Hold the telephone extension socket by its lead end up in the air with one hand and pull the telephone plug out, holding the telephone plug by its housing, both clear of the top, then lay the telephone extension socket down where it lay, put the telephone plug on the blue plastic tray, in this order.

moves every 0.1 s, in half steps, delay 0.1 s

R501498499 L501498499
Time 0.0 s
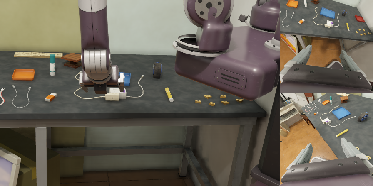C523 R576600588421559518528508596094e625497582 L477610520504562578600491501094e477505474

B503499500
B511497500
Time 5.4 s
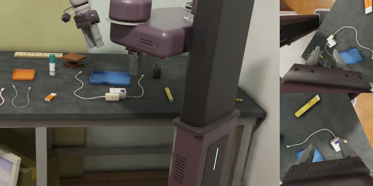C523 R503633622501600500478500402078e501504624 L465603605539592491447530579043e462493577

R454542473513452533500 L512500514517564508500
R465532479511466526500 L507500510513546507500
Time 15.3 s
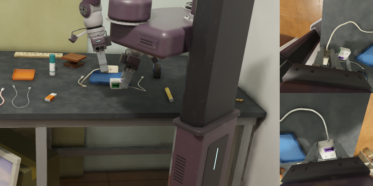C523 R492647615475597492514496401049e498522623 L473621591527596489485516598021e468500578

R503532500504500501500
R503520500
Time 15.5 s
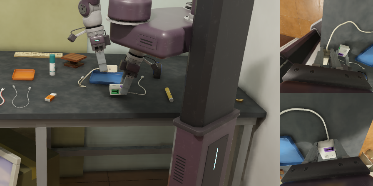C523 R492653615475597495514499401049e497528622 L473621591527596488485516598021e467500578

R501512499
hold
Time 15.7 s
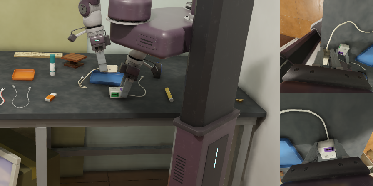C523 R492655616474597496514500401049e497531621 L473621591527596488485516598021e467500578

R501500499
hold
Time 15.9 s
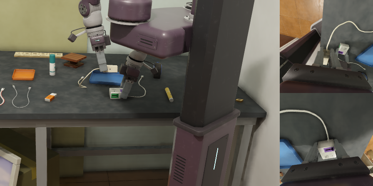C523 R492656615474597496514500401049e497532621 L473621591527596488485516598021e467500578

hold
R501500499500500500522
hold
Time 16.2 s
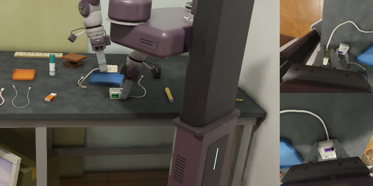C523 R492656615474597496514500401049e497532621 L473621591527596488485516598021e467500578

hold
hold
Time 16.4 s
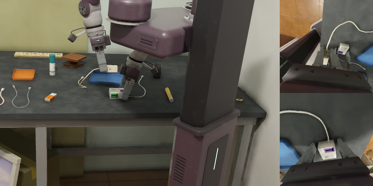C523 R492656615474597496514500401071e497532621 L473621591527596488485516598021e467500578

R503494500
R503486500
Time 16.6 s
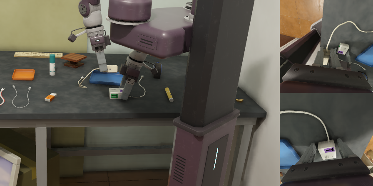C523 R492656615474597496514500401071e497532621 L473621591527596488485516598021e467500578

R506474500
R508462500
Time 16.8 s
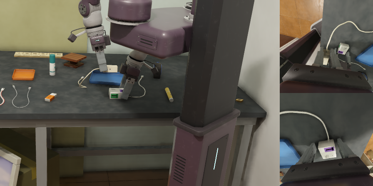C523 R492655616474597496514500401071e497531621 L473621591527596488485516598021e467500578

R510454501
R511450500
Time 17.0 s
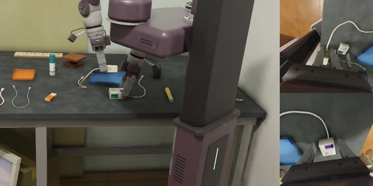C523 R493651616474597496514500401071e498527621 L473621591527596488485516598021e467500578

R511456500
R508470500
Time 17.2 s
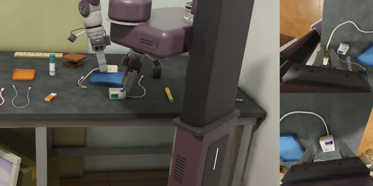C523 R494646616474597496514500401071e499521622 L473621591527596488485516598021e467500578

R506484500
hold
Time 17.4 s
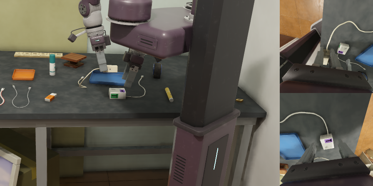C523 R495642616474597496514500401071e500518622 L473621591527596488485516598021e467500578

hold
hold
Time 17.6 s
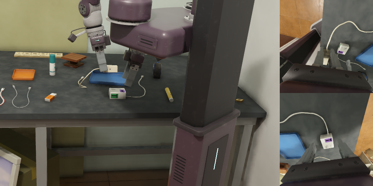C523 R495641616474597496514500401071e500517622 L473621591527596488485516598021e467500578

R507488504503502500500 L503500511500494503500
R515474511506502500500 L505504527502488504500
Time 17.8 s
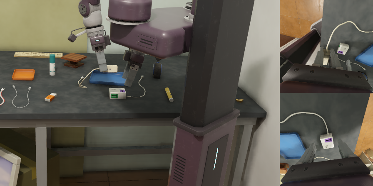C523 R495641616474597496514500401071e500517622 L473621591527596488485516597021e467500578

R526454522510502501500 L506508549503480506500
R535436530514504502500 L507514572505470507500
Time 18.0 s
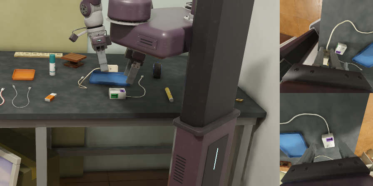C523 R497638618474597499513502401071e501515622 L473622595526596490479516596021e468501580

R541428535517506502500 L508516589506462508500
R542430534518506501500 L508518597506458508500
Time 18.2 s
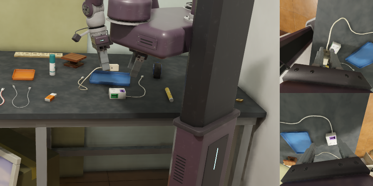C523 R501630621473596505511508401071e505508623 L474624603524597494467514593021e470503583

R532448524516504501500 L508518600507458507500
R519466515 L508518603509456508500
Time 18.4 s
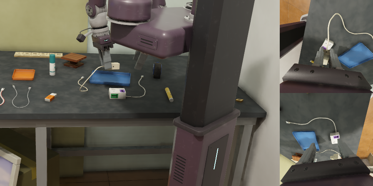C523 R505623625473596511509514401071e509501623 L475626614522598499452511587021e471506587

R507484507 L508518603510456507500
R503494503503500500500 L508518600510456504500
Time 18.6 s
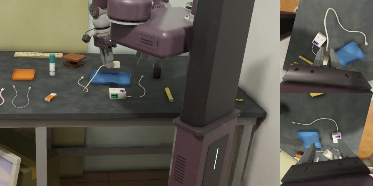C523 R507620626473595513509516402071e512497624 L476628625518598505439508579021e473509591

L508518600511456502500
L507518602511456502500
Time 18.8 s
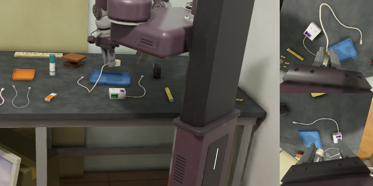C523 R507620626473595514509517402071e512497624 L476630636516598510427505568021e475513595

L506518596511460502500
L507522586510464501500
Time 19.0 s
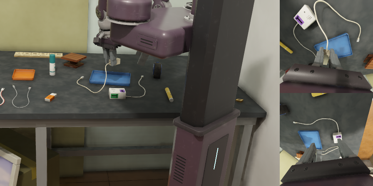C523 R507620626473595514509517402071e512497623 L477632647513598516417502555021e477517599

L505530568510470501500
R500500497 L503538547508478500500
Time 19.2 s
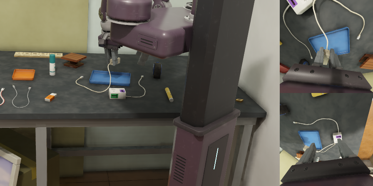C523 R507620626473595514509517402071e512497623 L478635655511597520411501545021e479522603

L502546524
L502550507
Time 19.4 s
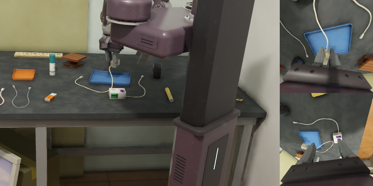C523 R507620626473595514509517402071e512497623 L478640660510597523408500539021e480528605

L500550500
L499546499
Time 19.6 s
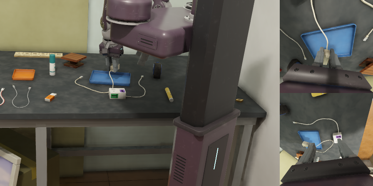C523 R507620626473595514509517402071e512497623 L478646660510597523408500538021e480534605

L499532499
L500520497
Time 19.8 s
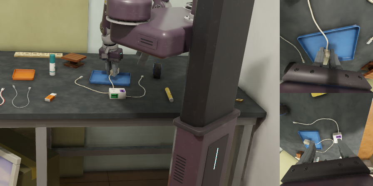C523 R507620626473595514509517402071e512497623 L478651661510597523408500538021e480539605

L500508497
hold
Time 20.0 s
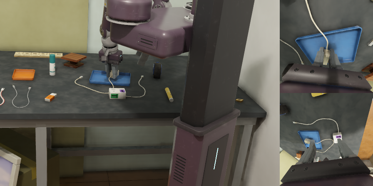C523 R507620626473595514509517402071e512497623 L478652660510597523408500538021e480541605

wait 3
R500498497 L500498497
R498498496
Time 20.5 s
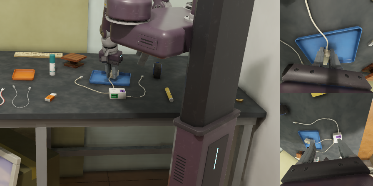C523 R507620626473595514509517402071e512497623 L478652660510597524408500538021e480542605

hold
L500498497
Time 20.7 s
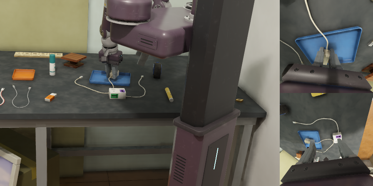C523 R507620626473595514509517402071e512497623 L478652660510597524408500538021e480542605

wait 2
L500500497
L500502497
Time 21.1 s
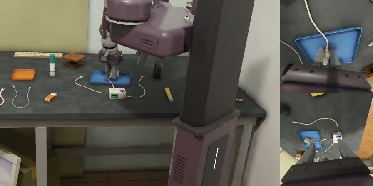C523 R507620626473595514509517402071e512497623 L478652660510597524408500538021e480542605

L500504497
L500504497
